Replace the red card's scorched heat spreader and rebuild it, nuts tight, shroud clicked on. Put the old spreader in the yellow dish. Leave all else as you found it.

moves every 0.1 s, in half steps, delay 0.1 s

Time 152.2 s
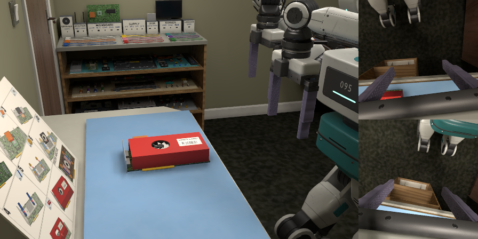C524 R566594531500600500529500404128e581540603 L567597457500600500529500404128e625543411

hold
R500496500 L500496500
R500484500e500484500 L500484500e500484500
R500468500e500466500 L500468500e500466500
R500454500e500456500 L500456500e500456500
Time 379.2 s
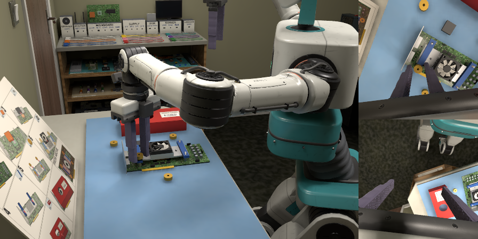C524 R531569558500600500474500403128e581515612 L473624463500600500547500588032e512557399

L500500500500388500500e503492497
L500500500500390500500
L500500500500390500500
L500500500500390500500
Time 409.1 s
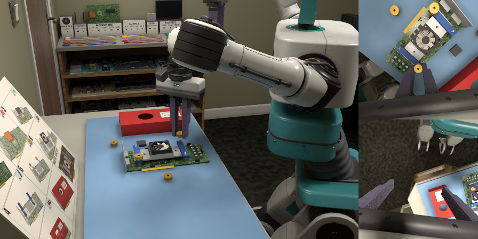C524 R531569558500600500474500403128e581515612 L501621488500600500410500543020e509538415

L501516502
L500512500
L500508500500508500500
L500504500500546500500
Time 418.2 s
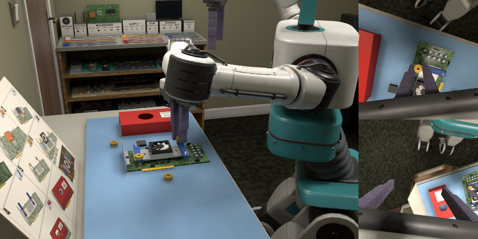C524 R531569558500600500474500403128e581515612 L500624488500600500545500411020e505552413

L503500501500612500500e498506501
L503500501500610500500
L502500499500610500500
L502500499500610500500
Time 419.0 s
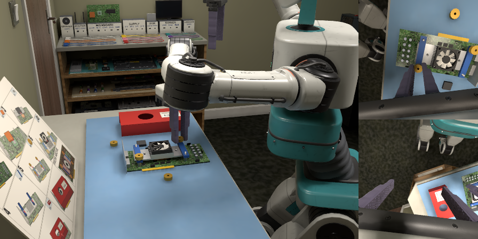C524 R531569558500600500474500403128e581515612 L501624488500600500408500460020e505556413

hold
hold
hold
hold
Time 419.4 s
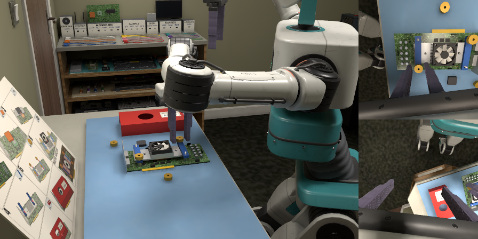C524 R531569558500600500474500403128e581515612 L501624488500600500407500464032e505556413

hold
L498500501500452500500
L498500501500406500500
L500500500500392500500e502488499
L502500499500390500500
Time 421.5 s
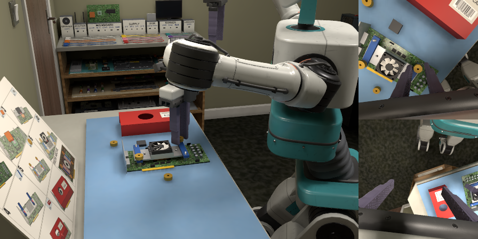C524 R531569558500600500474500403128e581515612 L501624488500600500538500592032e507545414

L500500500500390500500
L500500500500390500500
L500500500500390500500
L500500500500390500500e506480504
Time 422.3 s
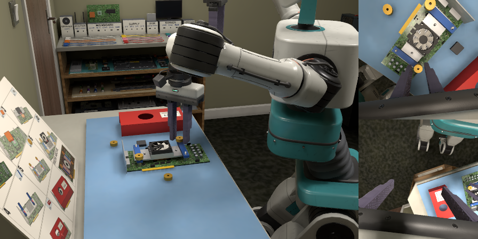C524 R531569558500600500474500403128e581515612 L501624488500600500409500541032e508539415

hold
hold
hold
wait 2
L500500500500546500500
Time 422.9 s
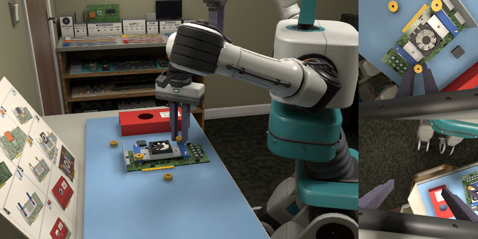C524 R531569558500600500474500403128e581515612 L501624488500600500409500540020e508539415

L500500500500594500500
L500500500500608500500e496512500
L500500500500610500500
L500500500500610500500
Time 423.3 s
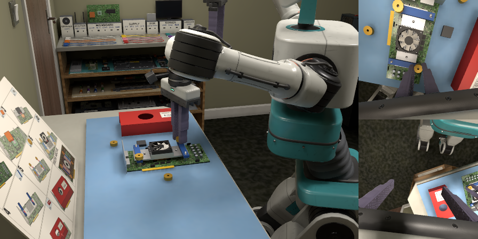C524 R531569558500600500474500403128e581515612 L501624488500600500462500593020e507542414

L500500500500610500500
L500500500500612500500e497510499
L500500500500612500500
L500500500500610500500
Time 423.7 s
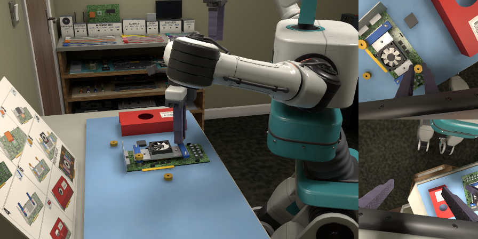C524 R531569558500600500474500403128e581515612 L501624488500600500545500589020e507545414

L500500500501610502500
L500500500501610502500e499508498
L500500500500610500500
L500500500500610500500
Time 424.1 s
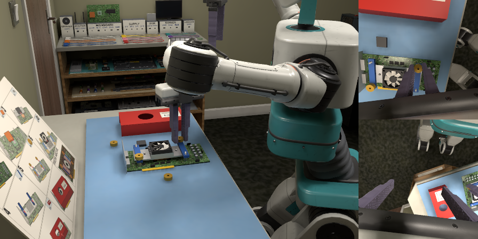C524 R531569558500600500474500403128e581515612 L501624488500600500597500526020e506548413

L500500500500610500500
L500500500500610500500e498506501
L501500502500612500500
L501500502500612500500
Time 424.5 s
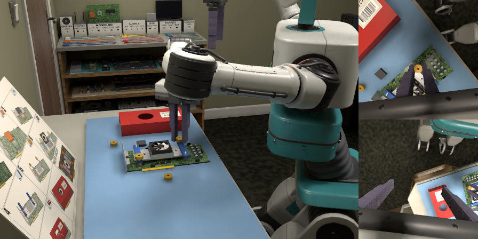C524 R531569558500600500474500403128e581515612 L501624488500600500584500445020e505550413

L501500502500610500500
L500500500500610500500e499506498
L500500500500610500500
L500500500500610500500
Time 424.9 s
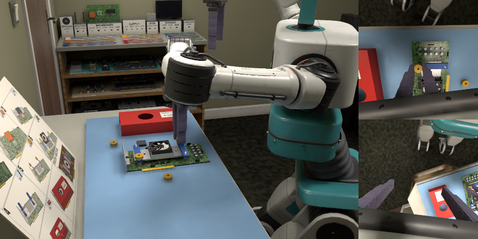C524 R531569558500600500474500403128e581515612 L501624488500600500515500401020e505553413

L500500500500612500500
L500500500500612500500e499504503
L500500500500610500500
L500500500500610500500
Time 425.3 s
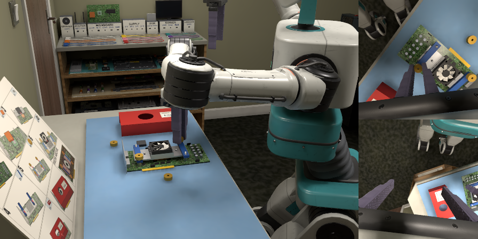C524 R531569558500600500474500403128e581515612 L501624488500600500435500424020e505555413

L500500500500602500512
L500500500500564500500
hold
hold
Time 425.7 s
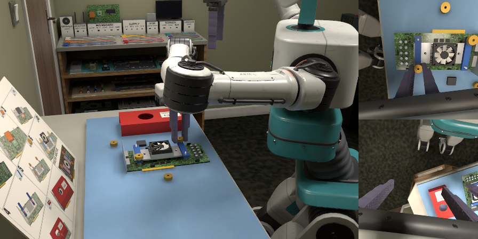C524 R531569558500600500474500403128e581515612 L501624488500600500407500464032e504556413

L500500500500500500500
hold
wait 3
L500500500500452500500e502490499
L500500500500404500500
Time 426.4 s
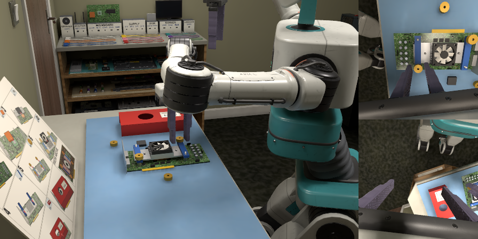C524 R531569558500600500474500403128e581515612 L501624488500600500413500450032e505555413

L500500500500390500500
L502500499500388500500e502490499
L502500499500388500500
L500500500500388500500
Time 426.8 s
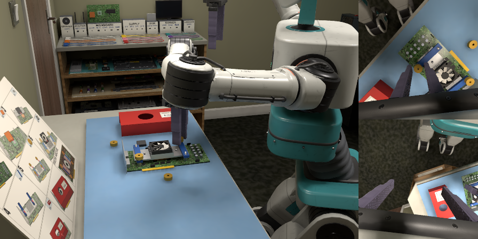C524 R531569558500600500474500403128e581515612 L501624488500600500480500402032e505554413

L500500500502388499500e503490501
L500500500502388499500
L500500500500388500500
L500500500500388500500e502486506
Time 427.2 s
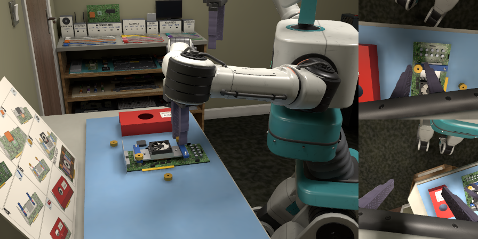C524 R531569558500600500474500403128e581515612 L501624488500600500561500421032e505552413

L500500500500388500500
L500498500500388500500
L500500500500388500500
L500500500500390500500e503488501
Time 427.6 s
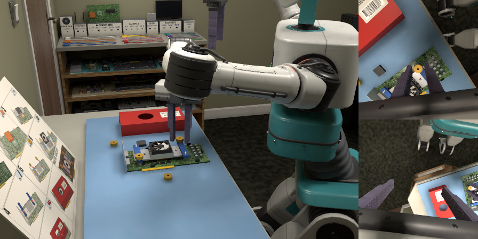C524 R531569558500600500474500403128e581515612 L501624488500600500600500494032e506549414

L500500500500390500500
L500500500500388500500
L500500500500388500500e504484500
L500500500501388502500
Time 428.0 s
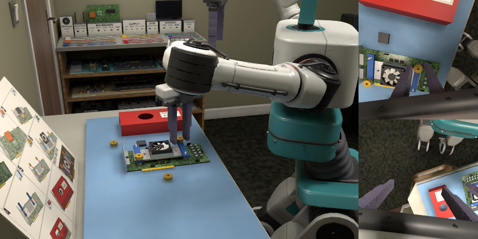C524 R531569558500600500474500403128e581515612 L501624488500600500570500571032e506546414

L500500500500388500500
L500500500500388500500
L498500501500388500500e504482505
L501500502500396500480
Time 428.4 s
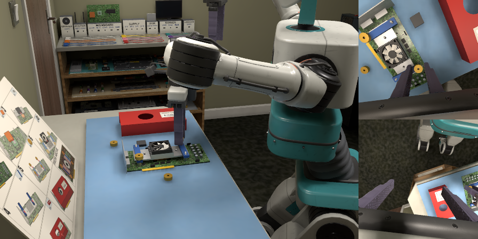C524 R531569558500600500474500403128e581515612 L501624488500600500492500600032e507543414

L500498500500436500500
L500500500500478500500
hold
hold
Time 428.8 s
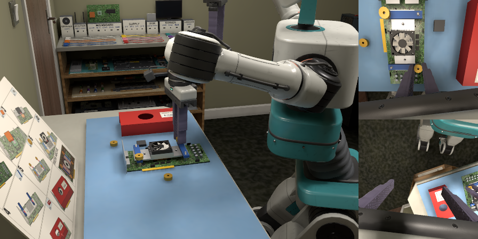C524 R531569558500600500474500403128e581515612 L501624488500600500463500593020e507542415

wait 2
L500500500500548500500
L500500500500596500500
L500500500500610500500e496512501
L500500500500612500500
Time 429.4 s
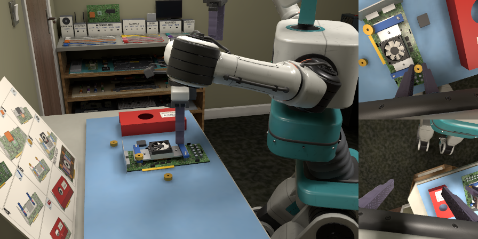C524 R531569558500600500474500403128e581515612 L501624488500600500519500598020e507545414

L500500500500612500500
L500500500500612500500
L500500500500612500500e497510499
L500500500500612500500
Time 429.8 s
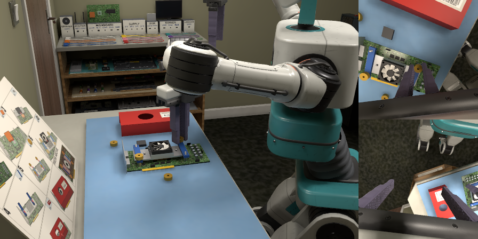C524 R531569558500600500474500403128e581515612 L501624488500600500587500549020e506548414

L500500500500612500500
L500500500500612500500e498508501
L500500500500612500500
L500500500500612500500
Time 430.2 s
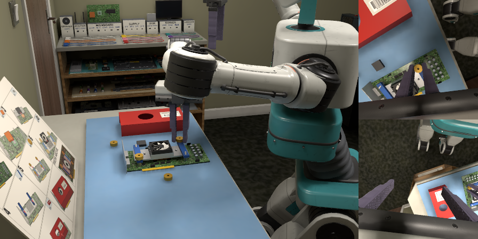C524 R531569558500600500474500403128e581515612 L501624488500600500594500467020e506550413

L500500500500612500500e498508501
L500500500500612500500
L500500500500612500500
L500500500500612500500e499506498
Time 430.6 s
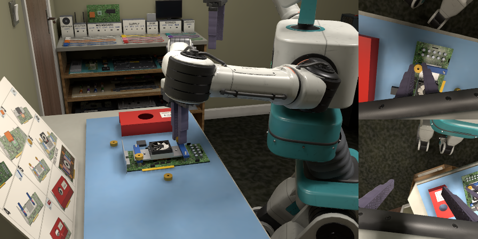C524 R531569558500600500474500403128e581515612 L501624488500600500536500407020e505553413

L502500499500612500500
L502500499500612500500
L502500499500612500500
L500500500500612500500e499506498
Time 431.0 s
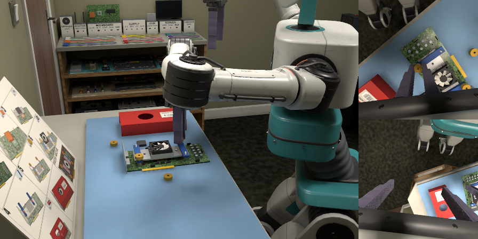C524 R531569558500600500474500403128e581515612 L501624488500600500454500411020e505555413

L500500500500612500500
L500500500500604500512
L500500500500564500500
L500500500500522500500
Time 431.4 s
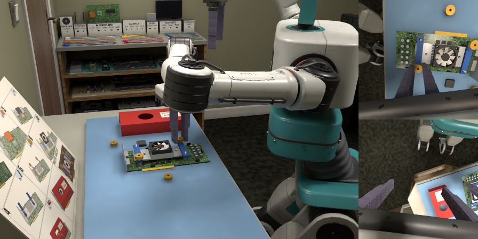C524 R531569558500600500474500403128e581515612 L501624488500600500407500462032e505556413

hold
L500500500
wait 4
L500500500500454500500
L500500500500406500500e502488499
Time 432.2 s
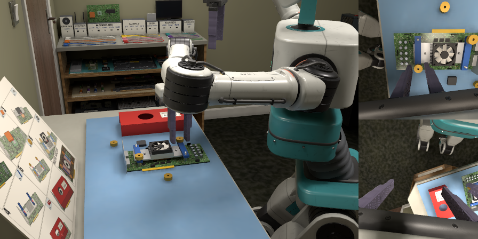C524 R531569558500600500474500403128e581515612 L501624488500600500409500459032e505556413

L500500500500390500500
L500500500500390500500
L500500500500390500500e502488499
L500500500500390500500
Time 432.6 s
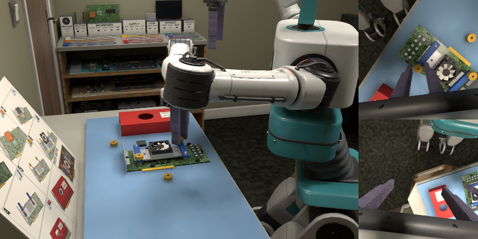C524 R531569558500600500474500403128e581515612 L501624488500600500468500405032e505553413

L501500502502390499500
L500500500502388499500
L499500498500388500500e503488501
L500500500500390500500
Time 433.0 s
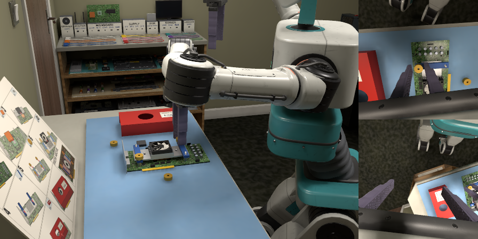C524 R531569558500600500474500403128e581515612 L501624488500600500551500414032e505552413

L501500502500390500500
L500500500502390499500e504486499
L500500500502390499500
L502500499500390500500
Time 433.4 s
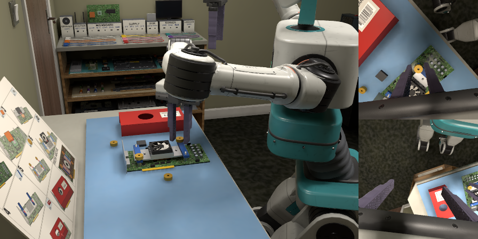C524 R531569558500600500474500403128e581515612 L501624488500600500598500480032e506549413

L500500500500390500500
L500500500500390500500e503488501
L499500498500390500500
L500498500500390500500
